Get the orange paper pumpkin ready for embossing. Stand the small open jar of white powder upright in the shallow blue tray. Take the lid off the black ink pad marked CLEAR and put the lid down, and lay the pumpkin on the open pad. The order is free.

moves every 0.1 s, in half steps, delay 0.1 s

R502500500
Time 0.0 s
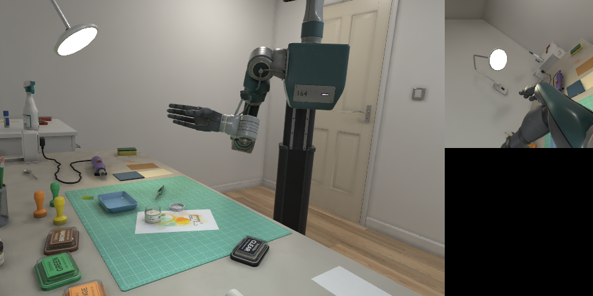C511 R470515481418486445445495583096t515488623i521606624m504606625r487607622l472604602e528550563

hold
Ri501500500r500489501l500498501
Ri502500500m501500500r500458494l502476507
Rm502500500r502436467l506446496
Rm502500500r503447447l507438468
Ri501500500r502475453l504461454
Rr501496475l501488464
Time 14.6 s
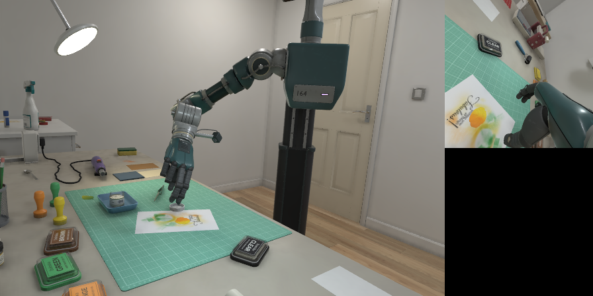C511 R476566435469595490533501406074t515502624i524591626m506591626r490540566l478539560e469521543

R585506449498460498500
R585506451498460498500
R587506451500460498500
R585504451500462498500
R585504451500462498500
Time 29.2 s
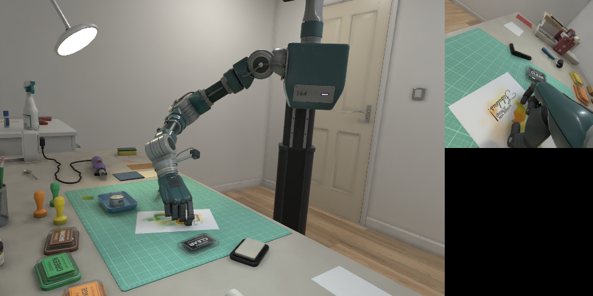C511 R479591444506600504551500414024t516520606i517574607m506544570r490540562l479540556e468521539

hold
Rm500500497r500501497l500500498
hold
Rm500500497r500501498l500501498
hold
Rm500501498r499501498
hold
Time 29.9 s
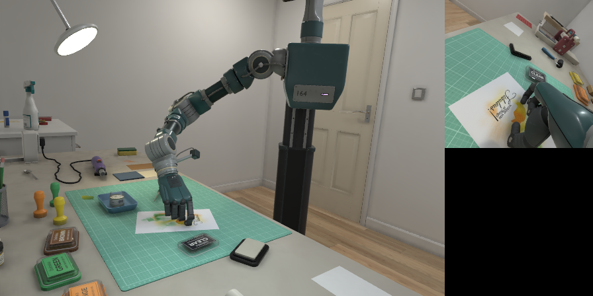C511 R479591444506600504551500414024t516520606i517574607m506544564r490541557l478541552e468521539

Rl500501499
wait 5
R502500502
hold
Rt500505499i500495499r500501500
hold
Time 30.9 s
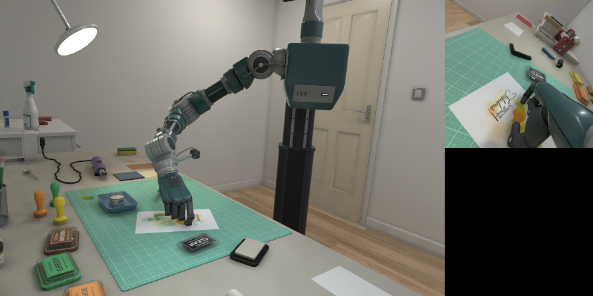C511 R479591444506600504551500414024t516520606i517574607m506545563r490542556l478542551e468521539

hold
hold
R502498502
R502492502t500504499i500496499m500500501r500500501
R502488502t500503499l501500501
R502484502m500500502r500500502l501499502
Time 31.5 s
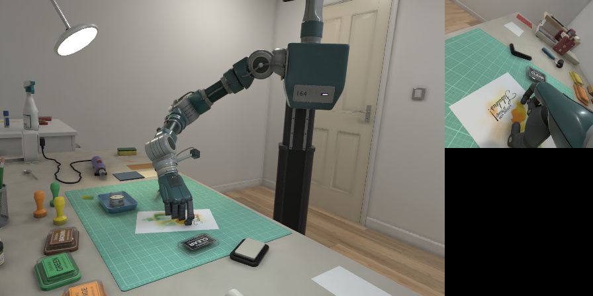C511 R479591444505600504551501414024t516520606i516573607m506545563r490543556l478542551e467521540

R502482500m500499502
R502482500m500499502r500499502
R502486500m500499502l500500501
Ri500497500
Rr500500501l500500501
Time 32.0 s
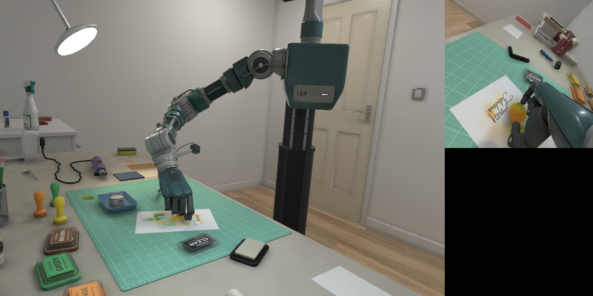C511 R479587444505600504551501414023t516520606i516573607m506544566r490542559l479541553e466518540

Rm500500501
R504496500t500502500
R508484495m500500501r500500501
R517468487m500500501l501499501
R530464475500506500500i500498499
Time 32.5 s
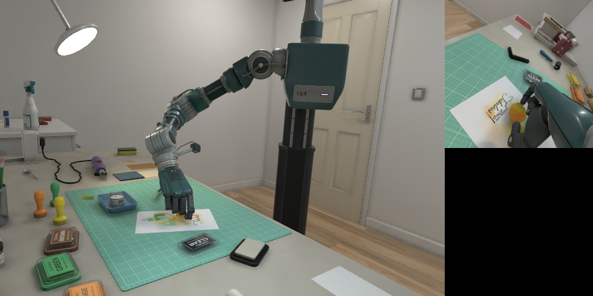C511 R480586444505600504551501414023t516520606i516573608m506544567r490542560l478541554e466518540

R543470464500514500500m500500501r500499501
R558482451500520500500m500500501l500500501
R569492444498524500500t500501499e527548464
R573498440498528500500m500500501r500500501e538560459
R573498440500528500500e544560454
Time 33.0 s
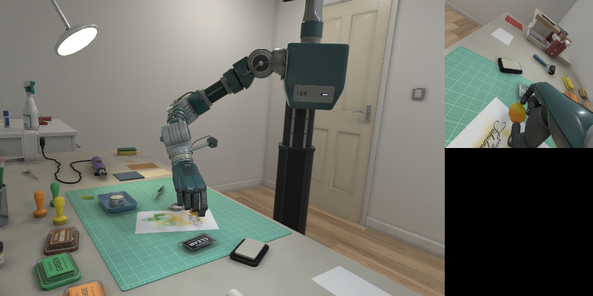C511 R491580433506600503540501408023t516520607i516573608m506544569r490541561l478540556e468523534

R573498440500528500500
R571498440500528500500
R571498440498528500500
R571498440498528500500
R565504447500524502500
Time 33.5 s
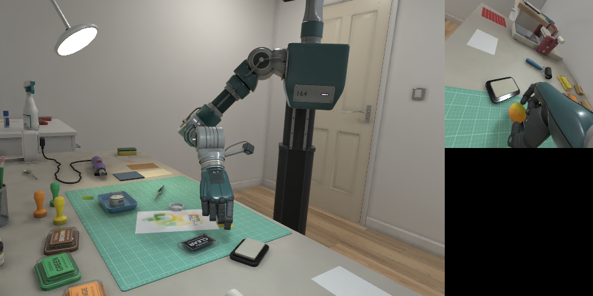C511 R509580417507600502516501401023t516520606i516574608m506544569r490541562l478540556e481538520

R556508455500518502500
R543512466
R532514475
R519510488
hold
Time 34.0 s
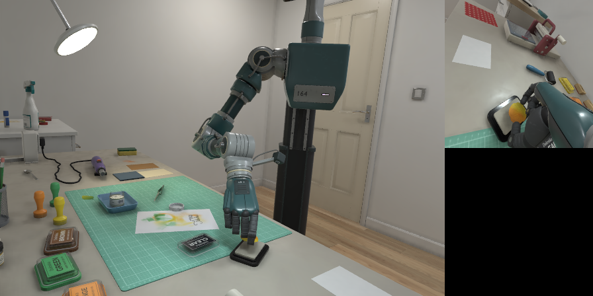C511 R522582406507600501503501400023t516520606i516574608m506544569r490541562l478540556e494545509

hold
hold
hold
R502510502
R502520502
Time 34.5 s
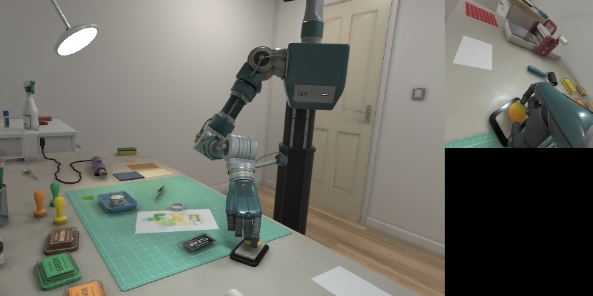C511 R523583406507600501503500400023t516520606i516574608m506544569r490541562l478540556e494545508

R502522502
R502514500
hold
hold
R502500502
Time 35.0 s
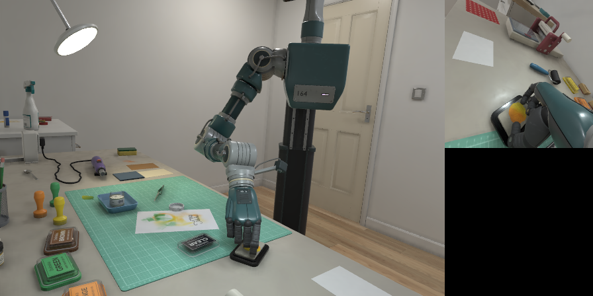C511 R523587406507600501503500400023t516520606i516574608m506544569r490541562l478540556e495546509

hold
hold
hold
Rt500500501i500499500m500500501r500500501l501500501
Rt500497503i500502502m500500503r500500502l500500502
Rt498494504i499507505m500500504r500499503
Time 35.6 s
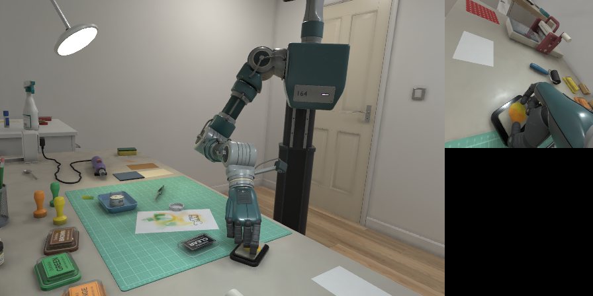C511 R523587406507600501503500400023t516520607i516573608m506544570r490541562l479540556e495546509

Rt499491505i499509505m500500504r500499503l500500502
Rt498491504i499508504r500500502
Rt499493503i499507502r500500501
Rt499493503i499505502l500499501
Rt499493503
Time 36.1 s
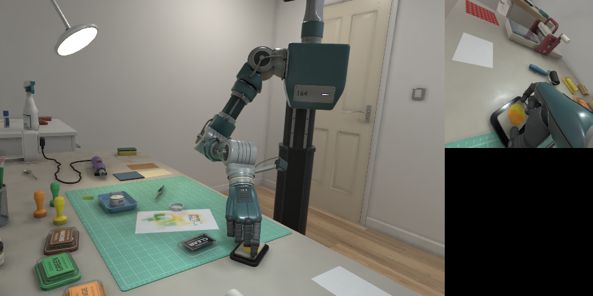C511 R523586405507600500503500400034t514513611i515582613m506543574r490540566l478540559e495546508

R502508504
R501506506t500494502
R501504506t499494502l501500500
R501502506t501494502i500500499
R502502504i500499499
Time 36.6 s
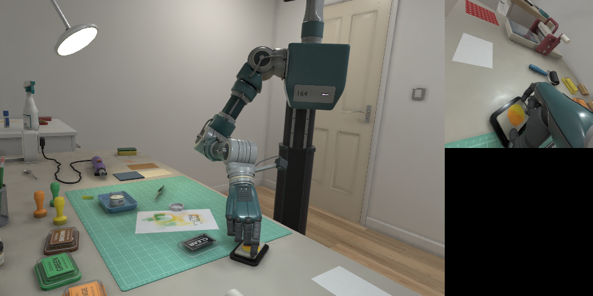C511 R523585405507600501503500400039t514510613i515585614m506543574r490540566l479539559e495546508

R502502504t501497500i500498499
Ri500498500
Rt500499500i500498500
Rt501500500
Rt500501500
Rt500502500
R504494500
R502480500t500502500
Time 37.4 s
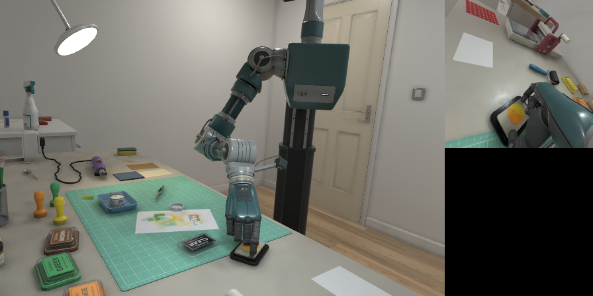C511 R522585406507600501503501400039t515509613i515582614m506543574r490540566l479539559e495546508

R502460502498500500500
R501438508496502500500t500501499
R506424523488502503500
R507418541477500510500
R509420553469500513500
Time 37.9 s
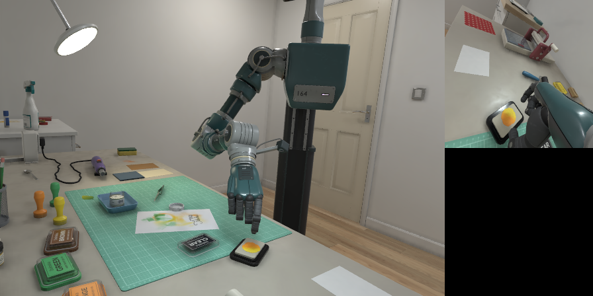C511 R523572408506600495502495400037t515511612i515582614m506543574r490540566l479539559e492544510

R509420557465502513500
R510432551469502509500
R507450537477500508500
R506472521488500505500
R503488508
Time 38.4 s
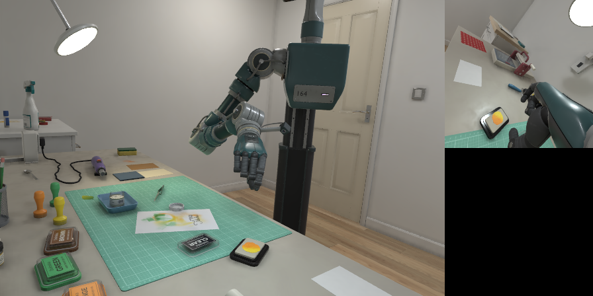C511 R524555419497595470503470405037t515511612i515582614m506543574r490540566l479539559e489544525

hold
hold
hold
hold
hold
